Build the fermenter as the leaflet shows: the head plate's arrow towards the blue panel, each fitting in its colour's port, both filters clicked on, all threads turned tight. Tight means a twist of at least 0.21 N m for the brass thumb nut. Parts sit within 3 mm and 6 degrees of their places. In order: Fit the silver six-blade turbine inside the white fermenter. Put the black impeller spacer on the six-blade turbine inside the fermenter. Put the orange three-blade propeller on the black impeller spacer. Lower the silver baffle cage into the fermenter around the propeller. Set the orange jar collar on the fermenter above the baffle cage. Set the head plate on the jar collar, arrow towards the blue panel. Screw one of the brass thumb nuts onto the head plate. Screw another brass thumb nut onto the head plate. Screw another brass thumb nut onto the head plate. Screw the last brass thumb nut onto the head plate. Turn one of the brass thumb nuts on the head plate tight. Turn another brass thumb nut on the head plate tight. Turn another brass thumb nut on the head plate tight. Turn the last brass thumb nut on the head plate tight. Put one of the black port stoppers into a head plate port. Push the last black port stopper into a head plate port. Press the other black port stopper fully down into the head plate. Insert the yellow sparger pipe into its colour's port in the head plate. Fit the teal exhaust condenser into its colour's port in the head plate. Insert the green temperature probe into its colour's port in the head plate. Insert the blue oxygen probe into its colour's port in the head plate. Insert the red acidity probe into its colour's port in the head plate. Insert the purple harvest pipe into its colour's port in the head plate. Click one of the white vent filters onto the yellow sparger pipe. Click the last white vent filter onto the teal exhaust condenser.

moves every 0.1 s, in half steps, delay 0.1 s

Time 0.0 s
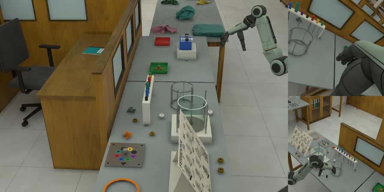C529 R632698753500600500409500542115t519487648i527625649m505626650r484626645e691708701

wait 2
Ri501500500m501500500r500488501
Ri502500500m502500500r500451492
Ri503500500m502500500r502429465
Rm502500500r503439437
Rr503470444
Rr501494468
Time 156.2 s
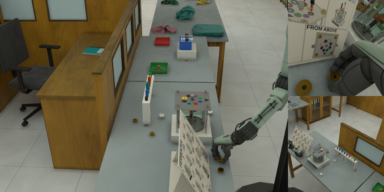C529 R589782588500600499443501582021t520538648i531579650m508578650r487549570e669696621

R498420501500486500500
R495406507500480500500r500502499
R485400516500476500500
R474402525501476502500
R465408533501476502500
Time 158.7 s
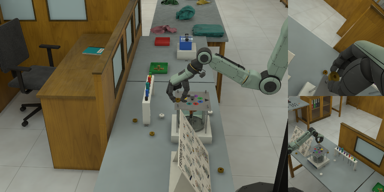C529 R538721637501600499400501509020t520538648i531579650m508577649r486552568e647694624

R502502499
R502508499
R500516500t502517495m500493498
R500520500
R500520500
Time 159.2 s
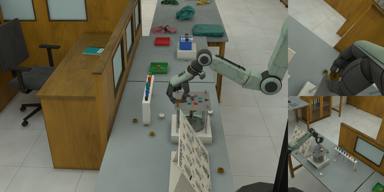C529 R538724637500600500400500509020t521538648i531579650m507577649r486552568e648694624

R500520500
R500516500
hold
hold
R500500500
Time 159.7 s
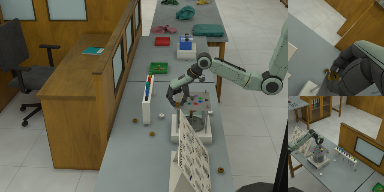C529 R538728637500600500400500509020t521539648i531579650m507577649r486552568e650695623

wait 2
R503506500
R503510500501504502500
R503506500501526502500t501516495
R503506500500550500500
R500506500500562497500
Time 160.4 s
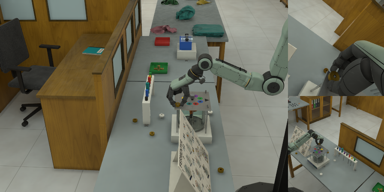C529 R539728637499600500401499517020t521539648i531579650m507577649r486552568e651695623

R501506502500564497500
R501506502502566499500
R501506502502566499500
R501504504502554499500t500509498i499495499m500496499
R501504504502528499500t500501500i500499500m500499500
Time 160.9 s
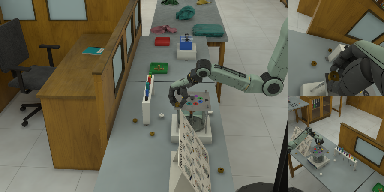C529 R538728636499600500428499569020t521539648i531579650m507577649r486552568e647694620

Rt500500499i500501500m500501500
R503504503499502498500t500500499
Ri500501500m500502500
Rt499500500i500501500m500502500
R495500504t500499500i500502500m500502500
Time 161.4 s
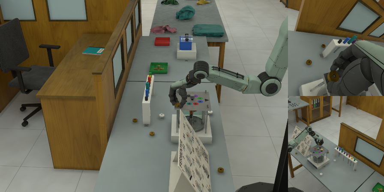C529 R539729637500600500437500578024t521536648i531581650m507578649r486552568e645694619

R486496512
R478494511
R473496505i500499500
R470498502t502508499
R468498506t503512498
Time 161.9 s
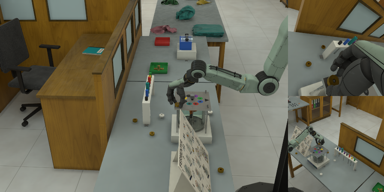C529 R536729638500600500437500578036t518526649i531582650m507580649r486552568e641693619

R472500517t502516498
R480498528t500518497
R495500534t497517497
R509500532
R518498524t495504499
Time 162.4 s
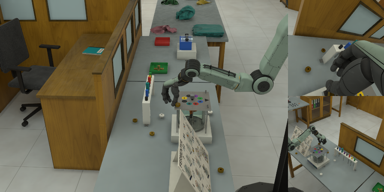C529 R529728642500600500437500578021t525540647i531581650m507580649r486552568e636691620

R522498513t497496501r500499502
R524500503t499490502m500501500r500498506
R524502495t500489502r500497508
R522504486t500487502r500499506
R517504474t500485503r500499504
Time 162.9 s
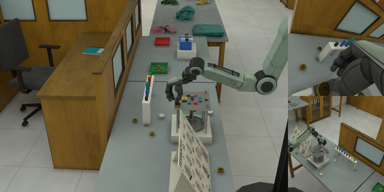C529 R535728645499600500437500578018t520543646i531581650m507580649r487550573e641693621

R508504467t501483503
R495502464t504484503
R481500469t507490502
R473500481t506497501
R473502497t504501500
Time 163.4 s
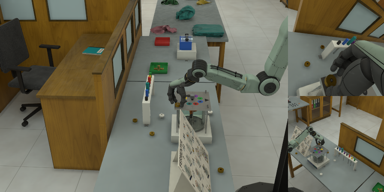C529 R536728638500600500437500578038t519524649i531581650m507581649r487549577e642693619

R475500508t500507499
R479500516t499509499
R484498522t497512498
R494500529t496514498
R506500534t493514498
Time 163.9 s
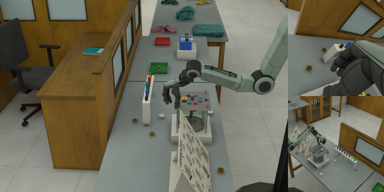C529 R530729639500600500437500578039t525523650i531581650m507581649r487549577e636691620

R519500531t491511498
R530500525t487509498
R535502509t488500499
R532502494t493496500
R522500483t497495501
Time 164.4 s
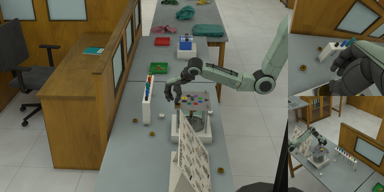C529 R534728646500600500438500578021t517540647i531581650m507581649r487549577e640692621

R513500475t503493502r500500501
R503502473t505493502
R495502473t507492502
R485500473t510494502
R474500480t511497501
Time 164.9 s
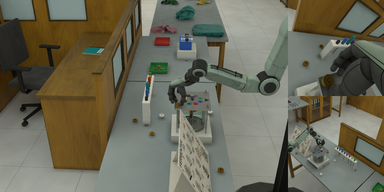C529 R538729640500600500437500578031t512531648i531581650m507581649r487549578e643693620

R468500491t510502500
R467500508t507505499
R475500520t503506499
R485498526t500507499
R497498530t497508499
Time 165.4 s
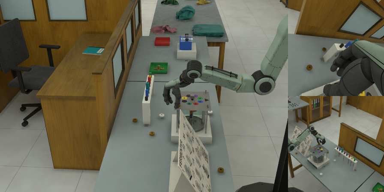C529 R531729639500600500437500578036t526526649i531581650m507581649r487549578e637691619

R507500529t494508499
R517502525t491506499
R527502522t489502500
R533502511t487497500
R534504497t489493501
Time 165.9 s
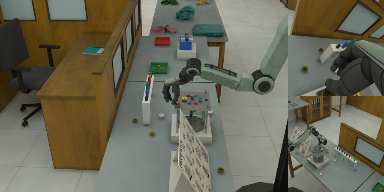C529 R532728645499600500438500578021t526541647i531581650m507581649r487549578e638692621

R528504483t492490501
R517504474t496489502
R505502469t499490502
R493500471t503492502
R483500478t505496501
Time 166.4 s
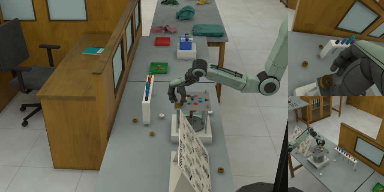C529 R538729641500600500437500578031t512531648i531581650m507581649r487549578e644693620

R477500486t506500500
R474498488t507503500
R473496487t506506500
R480496489t506509499
R490496495t503507499
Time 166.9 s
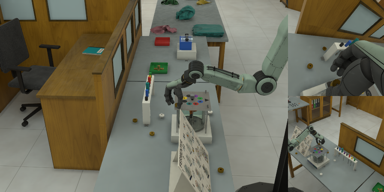C529 R532729636500600500437500578036t519526649i531581650m507581649r487549578e638692619

R499498498t500503500r500500501
Rm501501501
Rt498499500r500500502
R502488499t499496500i500503500m501504501
R502462499t499494500i500505500m500505500
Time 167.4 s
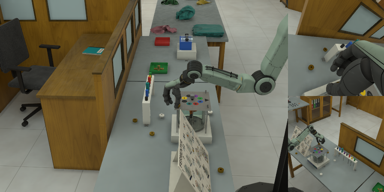C529 R531728636500600500437500578031t520531649i531581650m508581650r487549579e637691618

R515446490500504500500
R545452469500508500500
R571474454502512499500
R585500445502512499500
R586522443499512498500
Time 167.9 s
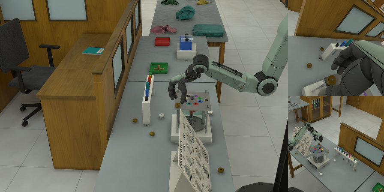C529 R540718630499600500441499581041t519526649i531586650m508586650r487549580e641693617

R585534442499512498500
R582540442499512498500
R578542440500512497500
R575544437500512497500
R570546431499512498500
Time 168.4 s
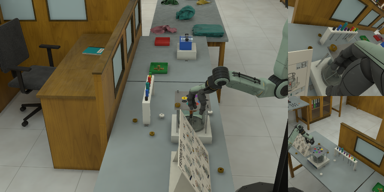C529 R562726614499600501451499587041t519526649i531586650m508586650r487549580e659696616

R563548426499512498500
R556550422499512498500
R548552418497512497500
R538552413497512497500
R530556413499512498500
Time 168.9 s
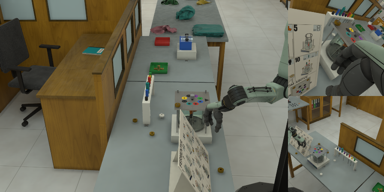C529 R579739594499600501461499592041t519526649i531586650m508586650r487549580e664696617

R527562415499512498500
R522568425499512498500
R518578439499510498500
R513578457497508497500
R506566479496506498500
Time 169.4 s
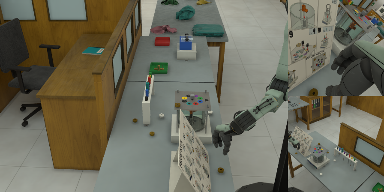C529 R586757573499600501471498596041t519526649i531586650m508586650r487549580e657695607

R500544494497504500500
R500520500
hold
hold
R499524498
